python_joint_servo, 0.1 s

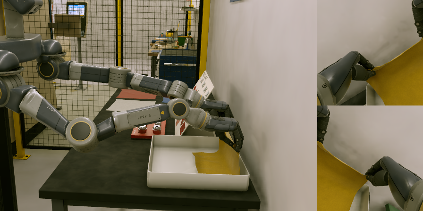R joints 12 70 -40 40 23 -37 16, 829 -178 135, 47 3 -88, 88 5 47, 0, tips 16 45 123, 22 53 127, 5 46 125, -12 47 122, -28 49 110. L joints -5 84 -85 24 36 -33 53, 833 18 133, 47 -2 -88, -88 5 -47, 0, tips 18 -39 126, 24 -52 126, 6 -48 125, -11 -43 56, -22 -42 51. Torso joints 542. Base. Camera 613 -1204 554, -4 96 -27, 100 5 2
right.servo_j([0.212, 1.216, -0.704, 0.697, 0.409, -0.644, 0.279])
right.gripper.move(0.000)
right.move_thumb(0.016, 0.045, 0.123)
right.move_index(0.022, 0.053, 0.127)
right.move_middle(0.005, 0.046, 0.125)
right.move_ring(-0.012, 0.047, 0.122)
right.move_little(-0.028, 0.049, 0.110)
left.servo_j([-0.082, 1.469, -1.491, 0.423, 0.634, -0.570, 0.933])
left.gripper.move(0.000)
left.move_thumb(0.018, -0.039, 0.126)
left.move_index(0.024, -0.052, 0.126)
left.move_middle(0.006, -0.048, 0.125)
left.move_ring(-0.011, -0.043, 0.056)
left.move_little(-0.022, -0.042, 0.051)
torso.move(0.542)
base.move(0.000, 0.000, 0.000)

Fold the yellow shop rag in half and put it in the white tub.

right.servo_j([0.201, 1.220, -0.703, 0.669, 0.404, -0.627, 0.283])
right.move_thumb(0.021, 0.079, 0.103)
right.move_index(0.018, 0.027, 0.114)
right.move_middle(0.005, 0.036, 0.119)
left.servo_j([-0.096, 1.462, -1.489, 0.391, 0.634, -0.550, 0.927])
left.move_thumb(0.017, -0.058, 0.119)
left.move_index(0.021, -0.041, 0.122)
left.move_middle(0.006, -0.042, 0.122)
left.move_little(-0.022, -0.041, 0.052)
